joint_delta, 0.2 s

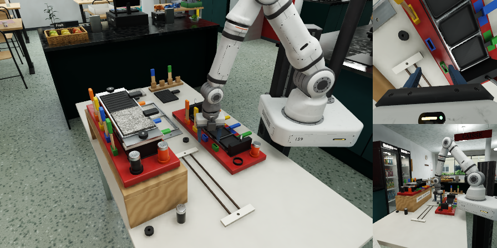R joints 81 33 130 -12 17 -75, 105 -386 86, -6 0 -100, -9 100 1, 69. Torso joints 611. Base. Camera 937 -472 719, -83 -1 -56, -1 100 0

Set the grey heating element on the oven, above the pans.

R468546416590528285500 B500500500
